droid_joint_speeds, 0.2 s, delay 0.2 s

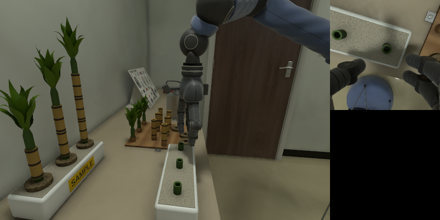R joints 120 9 -116 89 -69 29 -116, 798 73 121, 0 0 -100, 25 -97 0, 61, tips 0 -43 176, 15 41 178, -15 41 178. Torso joints 465. Base. Camera 796 566 344, 15 -94 -29, -99 -16 1

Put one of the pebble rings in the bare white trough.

[0.00, 0.35, -0.08, 0.20, -0.02, -0.12, 0.00, 0.60, 0.000, 0.000, 0.000, 0.000, 0.000, 0.000, 0.000, 0.000, 0.000, 0.000, 0.000, 0.000, 0.00]
